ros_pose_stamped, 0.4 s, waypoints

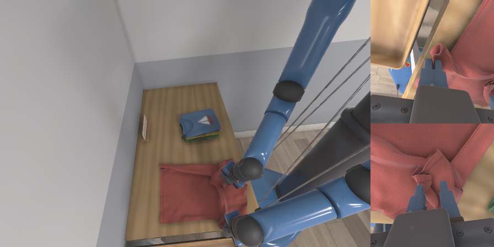R 400 36 64, 20 -28 -94, 54 -76 34, 26. L 427 213 35, 5 -24 -97, 22 -95 24, 3. Base. Camera 563 336 815, -2 -65 -76, -99 11 -6
right_pose: {position: {x: 0.3996, y: 0.0361, z: 0.0635}, orientation: {x: 0.938, y: 0.299, z: 0.052, w: 0.167}}
right_gripper: {position: 0.0263}
left_pose: {position: {x: 0.4266, y: 0.2134, z: 0.0348}, orientation: {x: 0.986, y: 0.113, z: 0.013, w: 0.121}}
left_gripper: {position: 0.0031}
base: {forward: 0.0000, left: 0.0000, turn_left: 0.000}

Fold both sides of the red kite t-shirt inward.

right_pose: {position: {x: 0.4010, y: 0.0299, z: 0.0939}, orientation: {x: 0.958, y: 0.247, z: 0.045, w: 0.136}}
right_gripper: {position: 0.0303}
left_pose: {position: {x: 0.4265, y: 0.2134, z: 0.0351}, orientation: {x: 0.986, y: 0.113, z: 0.013, w: 0.121}}
left_gripper: {position: 0.0016}
base: {forward: -0.0001, left: 0.0000, turn_left: 0.000}
